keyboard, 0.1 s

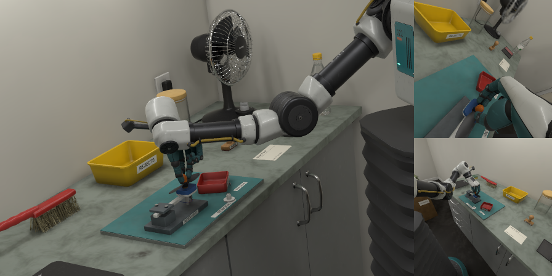R -149 635 1640, 0 100 0, 29 0 96, 16, tips 15 30 125, 24 62 126, 7 62 126, -10 40 66, -22 39 60. Base. Camera 742, -4 31 95, 99 14 0

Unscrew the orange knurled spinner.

> x6 middle 0 1 0
